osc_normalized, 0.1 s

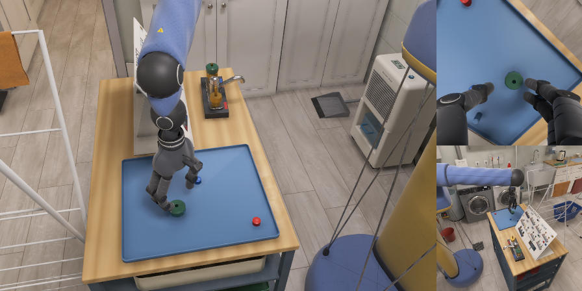R 768 -151 77, 0 0 -100, 89 45 -1, 60, tips 0 -42 177, 15 40 178, -15 40 178. Camera 881 475 837, -24 -68 -69, -94 34 0

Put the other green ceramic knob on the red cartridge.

[0.007, 0.009, 0.000, 0.000, 0.000, 0.000, 0.21, 0.000, 0.000, 0.000, 0.000, 0.000, 0.000, 0.000, 0.000, 0.000]
